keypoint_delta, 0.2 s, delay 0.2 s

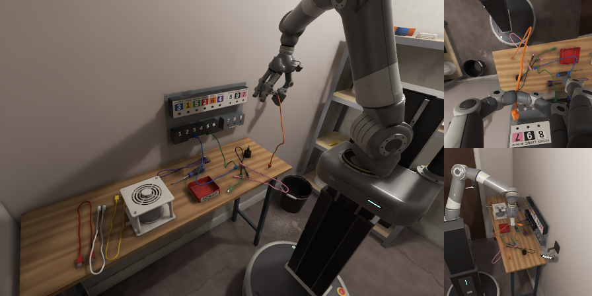R 275 314 959, -2 100 -1, -90 -2 -43, 0, tips 0 -13 158, 30 94 176, 0 5 161, -30 95 177. Base. Camera 1562, 4 55 84, 100 -7 0

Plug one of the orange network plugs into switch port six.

R457552477501500497498500504t500521485i500500500m500468473r500500500 B500500500
